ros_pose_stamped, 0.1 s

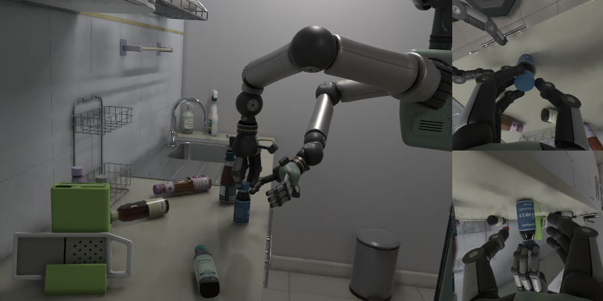R 483 226 80, 42 79 -45, -88 48 3, 66, tips 0 -42 145, 23 41 146, 0 41 147, -23 42 146. L 523 298 128, 0 0 -100, 15 99 0, 32, tips 0 21 144, 23 -13 145, 0 -29 147, -23 -11 144. Base. Camera 97 1441 502, 38 -90 -22, -91 -41 6
right_pose: {position: {x: 0.4828, y: 0.2262, z: 0.0800}, orientation: {x: -0.429, y: 0.737, z: 0.276, w: 0.444}}
right_gripper: {position: 0.0656}
right_thumb: {thumb_x: 0.0000, thumb_y: -0.0425, thumb_z: 0.1448}
right_index: {index_x: 0.0230, index_y: 0.0407, index_z: 0.1463}
right_middle: {middle_x: 0.0000, middle_y: 0.0408, middle_z: 0.1466}
right_ring: {ring_x: -0.0230, ring_y: 0.0415, ring_z: 0.1464}
left_pose: {position: {x: 0.5232, y: 0.2982, z: 0.1285}, orientation: {x: -0.075, y: -0.997, z: 0.000, w: 0.000}}
left_gripper: {position: 0.0321}
left_thumb: {thumb_x: 0.0000, thumb_y: 0.0208, thumb_z: 0.1442}
left_index: {index_x: 0.0230, index_y: -0.0134, index_z: 0.1445}
left_middle: {middle_x: 0.0000, middle_y: -0.0290, middle_z: 0.1474}
left_ring: {ring_x: -0.0230, ring_y: -0.0114, ring_z: 0.1436}
base: {forward: 0.0000, left: 0.0000, turn_left: 0.000}

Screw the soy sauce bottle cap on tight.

right_pose: {position: {x: 0.4829, y: 0.2263, z: 0.0800}, orientation: {x: -0.428, y: 0.737, z: 0.277, w: 0.443}}
right_gripper: {position: 0.0661}
right_thumb: {thumb_x: 0.0000, thumb_y: -0.0432, thumb_z: 0.1448}
right_index: {index_x: 0.0230, index_y: 0.0411, index_z: 0.1463}
right_middle: {middle_x: 0.0000, middle_y: 0.0409, middle_z: 0.1466}
right_ring: {ring_x: -0.0230, ring_y: 0.0415, ring_z: 0.1465}
left_pose: {position: {x: 0.5222, y: 0.2992, z: 0.1277}, orientation: {x: -0.077, y: -0.997, z: -0.001, w: 0.001}}
left_gripper: {position: 0.0508}
left_thumb: {thumb_x: 0.0000, thumb_y: 0.0344, thumb_z: 0.1442}
left_index: {index_x: 0.0230, index_y: -0.0350, index_z: 0.1456}
left_middle: {middle_x: 0.0000, middle_y: -0.0381, middle_z: 0.1464}
left_ring: {ring_x: -0.0230, ring_y: -0.0329, ring_z: 0.1452}
